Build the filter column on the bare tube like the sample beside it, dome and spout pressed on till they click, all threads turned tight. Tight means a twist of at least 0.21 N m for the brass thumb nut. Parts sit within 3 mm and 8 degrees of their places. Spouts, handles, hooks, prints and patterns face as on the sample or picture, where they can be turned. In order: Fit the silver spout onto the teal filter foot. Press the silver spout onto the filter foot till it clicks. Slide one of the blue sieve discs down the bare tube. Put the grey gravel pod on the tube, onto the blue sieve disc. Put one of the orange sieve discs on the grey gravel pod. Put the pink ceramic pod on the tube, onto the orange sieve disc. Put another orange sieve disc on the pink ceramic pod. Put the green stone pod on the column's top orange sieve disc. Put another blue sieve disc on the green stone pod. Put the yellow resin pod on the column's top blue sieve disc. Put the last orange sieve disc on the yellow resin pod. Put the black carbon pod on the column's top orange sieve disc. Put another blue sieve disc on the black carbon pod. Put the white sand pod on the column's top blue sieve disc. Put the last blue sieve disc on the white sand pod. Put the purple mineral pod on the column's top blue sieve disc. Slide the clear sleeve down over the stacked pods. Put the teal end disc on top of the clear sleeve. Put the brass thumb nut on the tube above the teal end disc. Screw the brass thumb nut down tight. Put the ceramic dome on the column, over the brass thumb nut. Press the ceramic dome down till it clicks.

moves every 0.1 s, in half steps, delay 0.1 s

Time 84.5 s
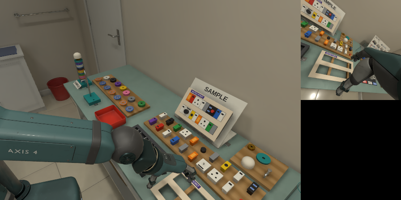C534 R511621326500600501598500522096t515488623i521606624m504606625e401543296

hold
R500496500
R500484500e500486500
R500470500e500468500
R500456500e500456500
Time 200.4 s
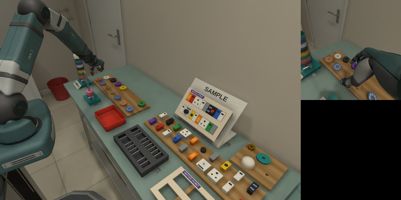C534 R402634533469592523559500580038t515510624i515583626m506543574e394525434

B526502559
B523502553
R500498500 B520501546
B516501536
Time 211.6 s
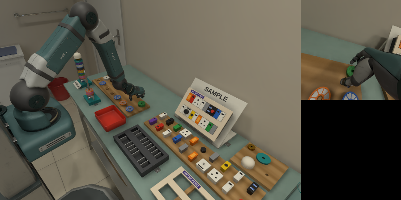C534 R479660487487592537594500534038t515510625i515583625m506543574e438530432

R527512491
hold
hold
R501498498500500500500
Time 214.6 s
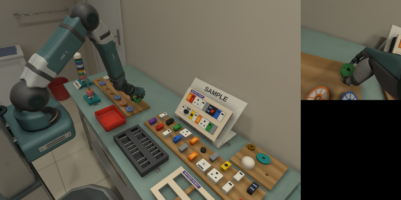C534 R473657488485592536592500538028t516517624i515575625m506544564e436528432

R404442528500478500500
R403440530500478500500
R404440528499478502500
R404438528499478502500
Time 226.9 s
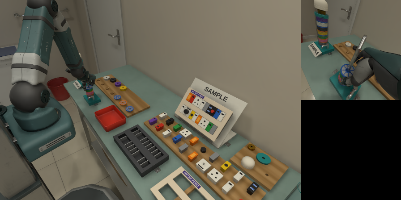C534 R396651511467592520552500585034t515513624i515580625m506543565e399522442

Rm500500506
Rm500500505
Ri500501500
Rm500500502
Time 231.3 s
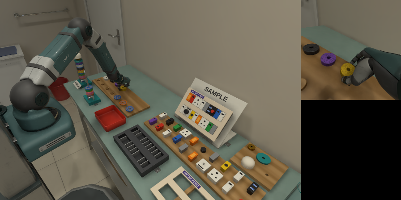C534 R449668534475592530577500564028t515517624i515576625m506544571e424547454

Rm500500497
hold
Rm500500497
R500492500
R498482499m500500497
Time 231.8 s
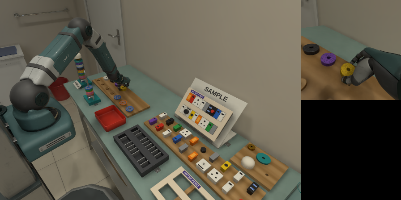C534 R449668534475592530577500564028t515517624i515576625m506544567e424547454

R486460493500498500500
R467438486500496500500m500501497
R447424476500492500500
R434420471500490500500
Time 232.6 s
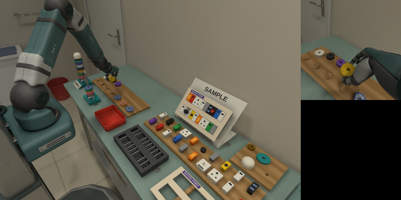C534 R431642525473592528570499571029t515517624i515576625m506545563e413524441

R435408474499490502500
R433408473500488500500
R431412472500488500500
R426422468499486502500
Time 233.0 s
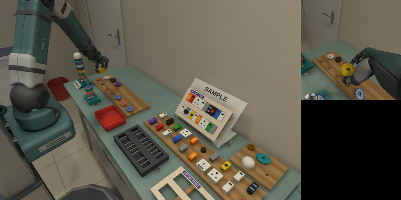C534 R418623520471592526565499576029t515517624i515576625m506545563e405511427

R415442464497484501500
R409464464497482501500
R423488471500484500500
R446504480500488500500
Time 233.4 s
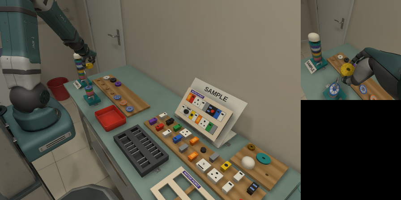C534 R401613512468592522556500583029t515517624i515576625m506545563e398504414

R469506491
R486502497
hold
hold
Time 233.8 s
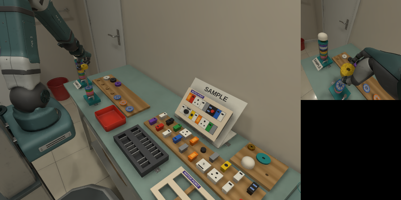C534 R396613510467592520552500585029t515517624i515576625m506545563e396503412

R498508499
R500516500
R500530500
R500540500
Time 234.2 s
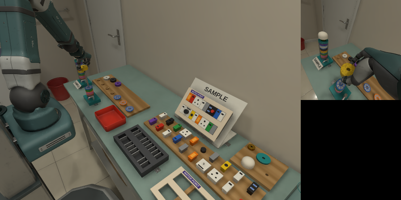C534 R396616510467592520552500585029t515517624i515576625m506545563e396504413

R500546500
R500550500
R500566500
R500584500
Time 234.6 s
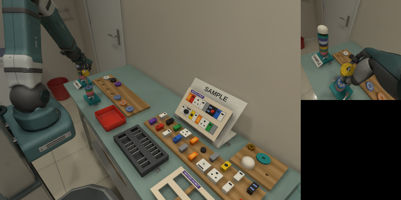C534 R396626510467592520552500585029t515517624i515576625m506545563e397507420

R500592500
R500588500
R500566500t502508499
R501540498t501506499i500494499
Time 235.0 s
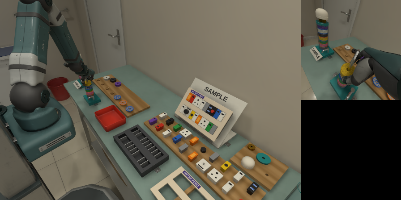C534 R396645511467592520552500585029t515517624i515576625m506545563e398518437

R501518498t500502500i500498500
R503506499t499499500i500501500
R502502501t499497500i500503500
Rt500496500i501504500
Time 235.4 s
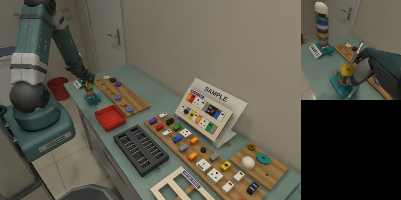C534 R396648510467592520552500585032t515515624i515578625m506545563e398520439

Ri500503500
Ri500502500m500499503
Rm500499506
hold
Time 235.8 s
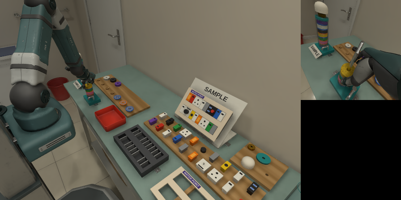C534 R396648510467592520552500585035t515512624i515581625m506544564e398520439

Rm500500506
Rm500500506
hold
Rm500500503
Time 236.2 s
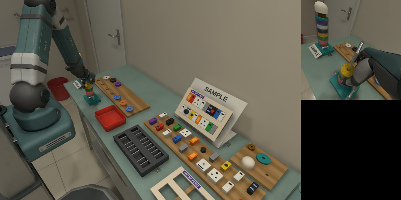C534 R396648510467592520552500585035t515512624i515581625m506544572e398520439

R500498500t500498500i500502500
R498490499
R503484497
R519486490500504500500
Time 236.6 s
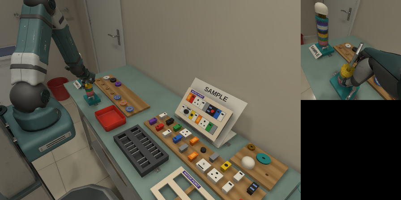C534 R396647510467592520552500585038t515511624i515583625m506544574e398519439

R539494482500510500500
R564508471500516500500
R584520463500520500500
R596528459500524500500
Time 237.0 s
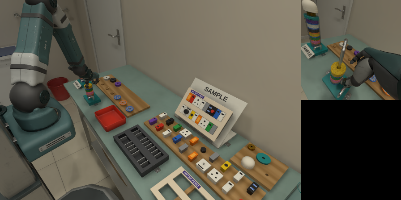C534 R405647506469592523559500581038t515510624i515583625m506544574e402517436

R598532460500524500500
R600532461500524500500
R599530462500526500500
R601530463500526500500
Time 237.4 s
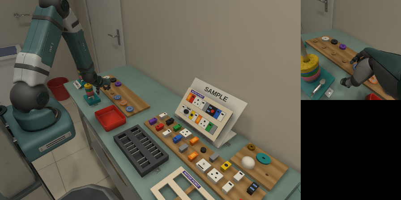C534 R425653498473592528572500569038t515510624i515583625m506544574e412521438

R603530464500524500500
R602528466501524498500
R597524468501522498500
R576522473500518500500
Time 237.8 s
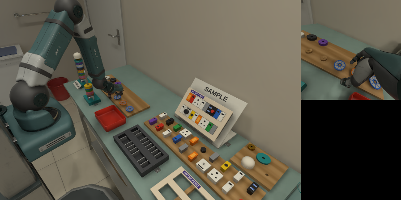C534 R445659491478592533583500555038t515510624i515583625m506544574e423525438

R552518481500512500500
R525512490
R510504495
R503500497
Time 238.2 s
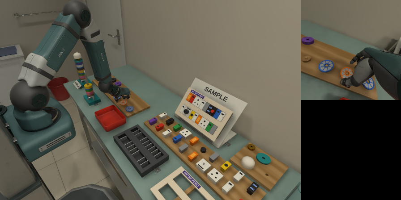C534 R454662488481592534587500549038t515510624i515583625m506544574e430529438

R501498498500500500500
R501502498
R500512500
R502524501t500501500
R502528501t500505500i500496500m500500499
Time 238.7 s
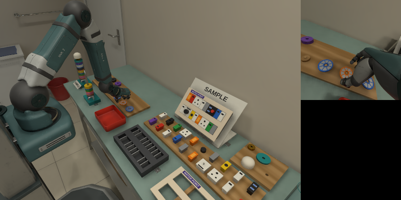C534 R454663488481592534587500549038t515510624i515583625m506544574e431530438

R500524500t500503500i500497500m500500501
R500514500t500504500i500496500m500500499
Rt500499500i500499500m500500501
Rt500499500
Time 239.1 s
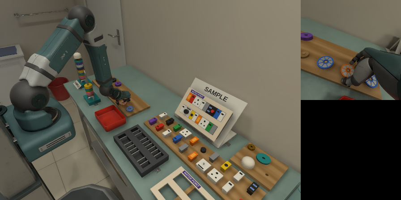C534 R454668488481592534587500549033t515514624i515580625m506544574e432534441

Rt500504500i500495500
hold
hold
Rt500502500m500500499
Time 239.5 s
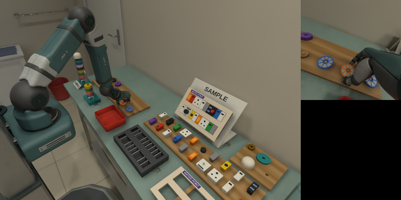C534 R454668488481592534587500549030t515515625i515577626m506544575e433534441

Rt501506499i501494499m500500497
Ri501493499
Rt501507499i501492499m500500497
Rt500507499m500500497
Rm500500497
Rm500500497
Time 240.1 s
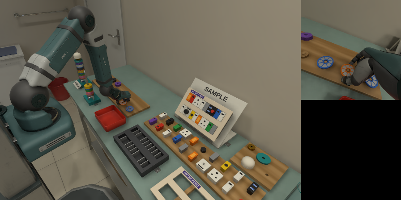C534 R454668488481592534587500549029t515516624i515576625m506544571e433534441

hold
Rm500500497
R500490500
R496478500
R481458506500494500500m500501498
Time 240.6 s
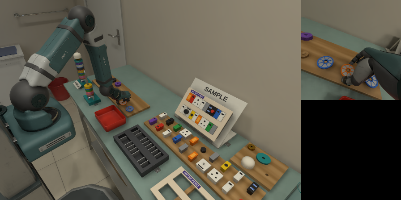C534 R454667488481592534587500549029t515516624i515576625m506544566e432533440

R461442513500490500500
R442428523500486500500
R430422527500482500500
R425420530500480500500
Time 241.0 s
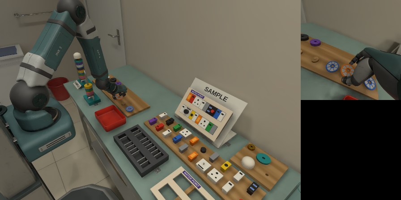C534 R446654491479592533583500555029t515516624i515576625m506545564e421521434

R423418529499480502500
R423418529499482502500
R425416530499482502500
R425418530500480500500
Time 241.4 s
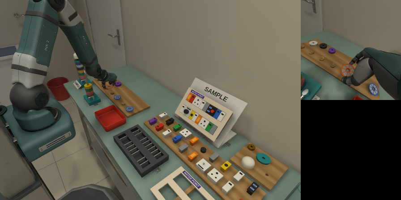C534 R431637497475592529575500566029t515516624i515576625m506545564e409510423

R422418531500480500500
R418424531500480500500
R415430532499480502500
R408446536499478502500
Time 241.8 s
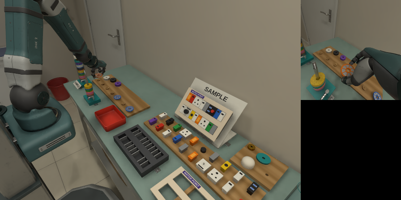C534 R417622502471592526566500575029t515516624i515576625m506545564e402505414

R405464537500478500500
R419488529500482500500
R443504521502488501500
R471508510502494501500
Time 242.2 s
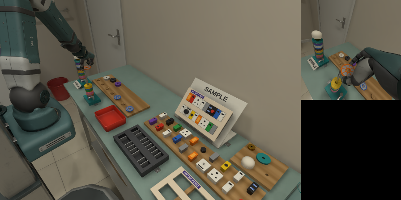C534 R400615509468592521555500584029t515516624i515576625m506545564e397503412

hold
R496500499
hold
hold
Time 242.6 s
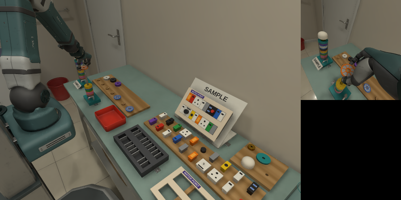C534 R396615510467592521552500585029t515516624i515576625m506545564e396504414

hold
R499508502t501507499i500493499
R499518502
R501534503
R502546501
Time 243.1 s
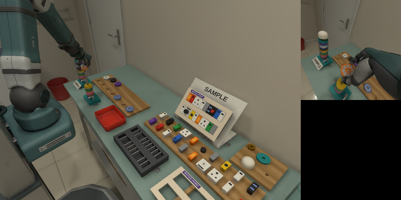C534 R396617511467592521552500585029t515516624i515576625m506545564e397504415

R501556498
R501566498
R500582500
R502594501
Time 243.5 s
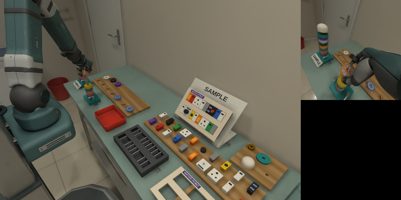C534 R396628511467592521552500585029t515516624i515576625m506545564e397509424

R500580500
R501554498t501505500i501495500
R501526498500500500500t500502500i500498500
Rt500499500i500501500
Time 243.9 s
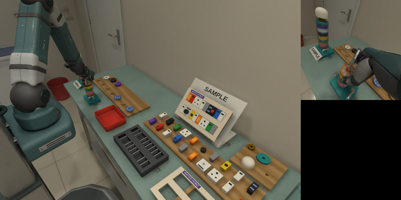C534 R396644511467592521552500585029t515516624i515576625m506545564e398517437

Rt500497500i500503500
Rt500496500i500504500
hold
Rt500499500i500503500m500499504
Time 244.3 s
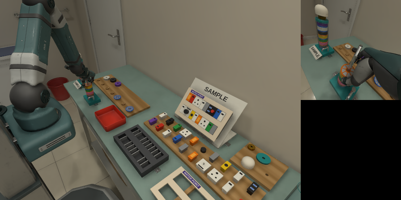C534 R396646511467592520552500585034t515513624i515579626m506545564e398518438

Rm500499506
Rm500499507
Rm500500506
hold
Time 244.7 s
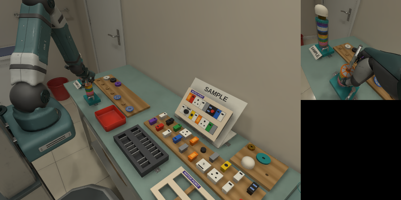C534 R396646511467592520552500585035t515512624i515581626m506544570e398518438

hold
R500492500t500498500i500502500
R504482500500502500500m500500501
R521476501500506500500
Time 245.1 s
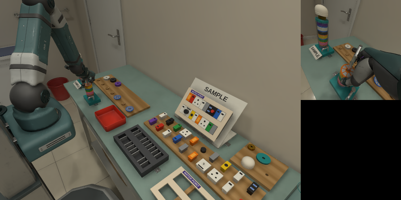C534 R396645511467592520552500585036t515512624i515582626m506544574e398518437

R545476506500510500500
R569484521500514500500
R579496540500516500500
R570510565500512500500
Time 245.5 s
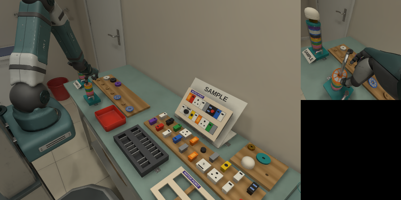C534 R404641512468592523558500582038t515511624i515583626m506544574e401516434

R553522582500508500500
R535532590
R521536593500500500500
R514538593
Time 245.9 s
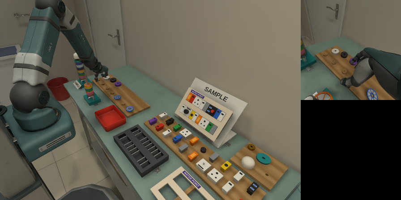C534 R415645528469592524563501578038t515511624i515583626m506544574e406524443

R514540595
R516542594
R521542593
R527540589
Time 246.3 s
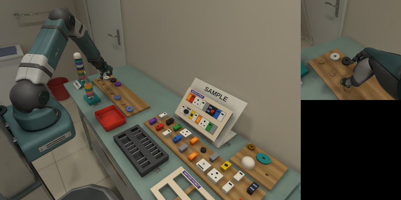C534 R418653548469592523562501578038t515511624i515583626m506544574e408539454

R531538582503502499500
R531530561
R525522537503502499500
R515510516
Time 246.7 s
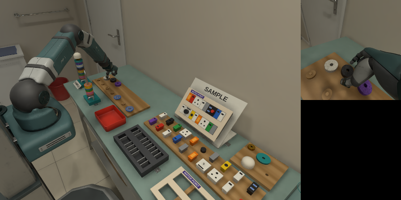C534 R424661564470592524563501577038t515511624i515583626m506544574e411555462

R507504505
hold
hold
R500514500
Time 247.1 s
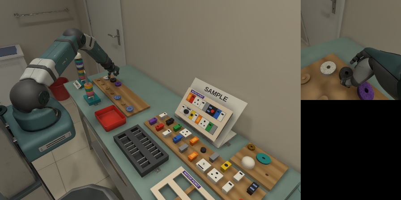C534 R426662566470592525564500577038t515511624i515583626m506544574e412559463

R498526499t500501500
R498532499t500505500i500496500m500500499
R500526500t500503500i500497500m500499500
Rt500504500i500496500m500500499
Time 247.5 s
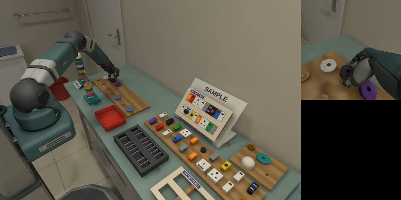C534 R426666566470592525564500577036t515512624i515583626m506544574e412562464

R501506498t500499500i500499500m500500501
R500500500t500499500
Rt500504500i500495500
hold
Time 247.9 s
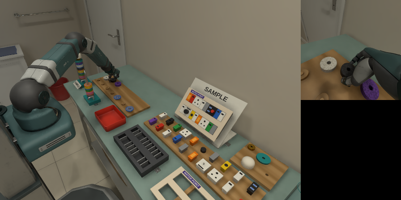C534 R426668566470592525564500577033t515513624i515579626m506544575e412563464

hold
Rt500502500m500500499
Rt500506499i501493499m500500497
Rt500507499i501492499
Rt500508499i501491499m500500497
Rt501508499m500500497
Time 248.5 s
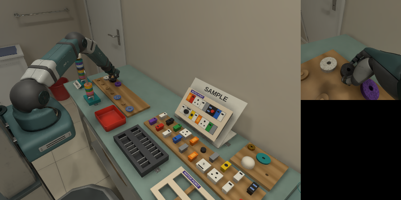C534 R426668566470592525564500577028t515517624i515575626m506544571e412563464

Rm500500497
Rm500500497
hold
R501496498m500500497
R500488500
R496472488m500500497
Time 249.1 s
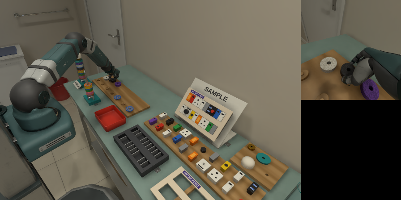C534 R426668566470592525564500577028t515517624i515576626m506544567e412563464

R490456464
R483438442m500501497
R475426429500498500500
R469420424
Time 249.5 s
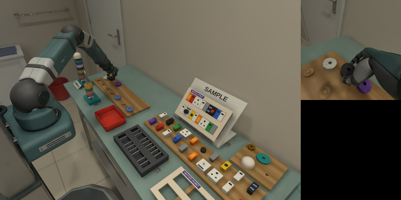C534 R424660560470592525564499577028t515517624i515576626m506544564e411552460

R465418423497496501500
R463414427497496501500
R461410432497496501500
R458410435498494499500
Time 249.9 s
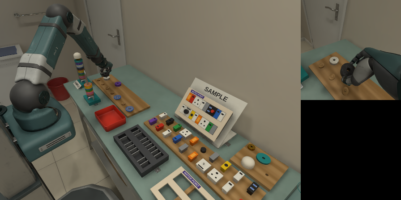C534 R418643544470592525562500578028t515517624i515576626m506545563e407531449

R455410436498494499500
R453412438500494500500
R449414436499492502500
R446424428497492501500
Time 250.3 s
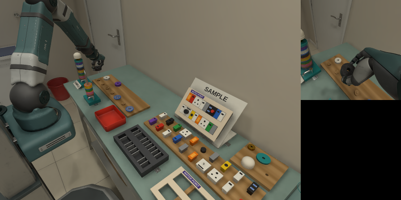C534 R409625531469592524559499581028t515517624i515576626m506545563e402515433

R443442419497490501500
R450468422498490499500
R464492437
R478506462499496502500
